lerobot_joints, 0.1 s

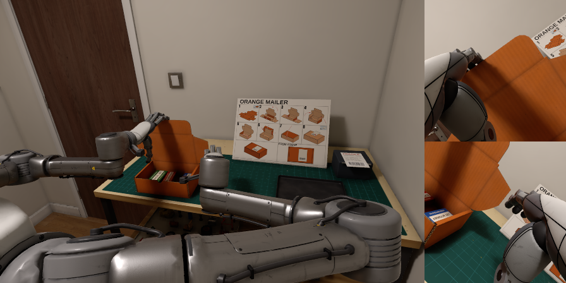R joints 53 72 -69 130 10 -52 82, 634 -199 959, 41 13 -90, 86 27 43, 104, tips 6 -39 115, 25 143 112, 7 142 112, -11 143 109. L joints 64 41 -68 115 -4 -77 85, 718 33 1046, 67 -9 -74, -73 10 -67, 104, tips 6 39 115, 25 -143 111, 7 -143 112, -12 -143 108. Torso joints 660. Base. Camera -43 -444 1419, 86 30 -41, 29 -95 -7
{"right_j1.pos": 52.7, "right_j2.pos": 72.4, "right_j3.pos": -68.6, "right_j4.pos": 130.4, "right_j5.pos": 10.2, "right_j6.pos": -52.0, "right_j7.pos": 82.3, "right_grip.pos": 100, "right_thumb_x.pos": 5.8, "right_thumb_y.pos": -38.8, "right_thumb_z.pos": 114.9, "right_index_x.pos": 25.2, "right_index_y.pos": 142.6, "right_index_z.pos": 112.0, "right_middle_x.pos": 6.9, "right_middle_y.pos": 142.4, "right_middle_z.pos": 112.3, "right_ring_x.pos": -11.4, "right_ring_y.pos": 142.9, "right_ring_z.pos": 108.7, "left_j1.pos": 64.2, "left_j2.pos": 40.8, "left_j3.pos": -67.6, "left_j4.pos": 114.6, "left_j5.pos": -4.5, "left_j6.pos": -76.6, "left_j7.pos": 85.2, "left_grip.pos": 100, "left_thumb_x.pos": 5.7, "left_thumb_y.pos": 39.4, "left_thumb_z.pos": 114.6, "left_index_x.pos": 25.3, "left_index_y.pos": -143.5, "left_index_z.pos": 111.2, "left_middle_x.pos": 6.6, "left_middle_y.pos": -142.8, "left_middle_z.pos": 112.0, "left_ring_x.pos": -11.5, "left_ring_y.pos": -143.0, "left_ring_z.pos": 108.1, "t1.pos": 660.1, "forward.pos": 0.0, "left.pos": 0.0, "turn_left.pos": 0.0}

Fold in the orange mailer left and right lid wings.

{"right_j1.pos": 52.8, "right_j2.pos": 72.4, "right_j3.pos": -68.6, "right_j4.pos": 130.4, "right_j5.pos": 10.3, "right_j6.pos": -52.0, "right_j7.pos": 82.3, "right_grip.pos": 100, "right_thumb_x.pos": 6.1, "right_thumb_y.pos": -39.5, "right_thumb_z.pos": 114.2, "right_index_x.pos": 25.1, "right_index_y.pos": 142.7, "right_index_z.pos": 112.0, "right_middle_x.pos": 6.8, "right_middle_y.pos": 142.4, "right_middle_z.pos": 112.2, "right_ring_x.pos": -11.3, "right_ring_y.pos": 142.9, "right_ring_z.pos": 108.6, "left_j1.pos": 63.2, "left_j2.pos": 40.6, "left_j3.pos": -68.4, "left_j4.pos": 114.7, "left_j5.pos": -7.3, "left_j6.pos": -76.6, "left_j7.pos": 86.1, "left_grip.pos": 100, "left_thumb_x.pos": 5.7, "left_thumb_y.pos": 39.5, "left_thumb_z.pos": 115.2, "left_index_x.pos": 25.1, "left_index_y.pos": -142.2, "left_index_z.pos": 112.2, "left_middle_x.pos": 6.6, "left_middle_y.pos": -143.2, "left_middle_z.pos": 112.7, "left_ring_x.pos": -11.4, "left_ring_y.pos": -142.8, "left_ring_z.pos": 108.0, "t1.pos": 660.0, "forward.pos": -0.1, "left.pos": 0.0, "turn_left.pos": 0.0}
